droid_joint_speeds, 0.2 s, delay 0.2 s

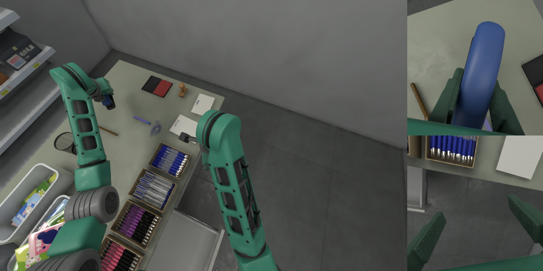R joints -34 -22 86 50 131 139 -126, 392 50 541, 5 11 -99, 94 32 9, 104. L joints 30 2 43 71 140 104 -19, 522 569 513, 36 36 -86, 70 -71 0, 36. Torso joints 268. Base. Camera 254 17 1061, 35 11 -93, 30 -95 0

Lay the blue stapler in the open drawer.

[0.00, 0.01, 0.00, 0.00, 0.00, 0.00, 0.00, 0.00, -0.04, -0.94, 0.31, 0.92, -0.24, 0.43, -0.26, 0.73, 0.000, 0.000, 0.000, 0.00]
